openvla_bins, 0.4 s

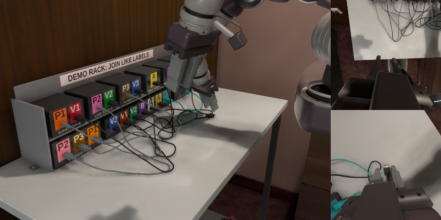R 174 -17 1221, 35 76 56, 56 31 -77, 32. L 30 -58 665, -22 80 56, 69 -27 67, 30. Base. Camera 490, 1 -93 -38

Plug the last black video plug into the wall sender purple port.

127 131 128 127 130 128 88 128 128 128 128 128 128 82 128 128 128
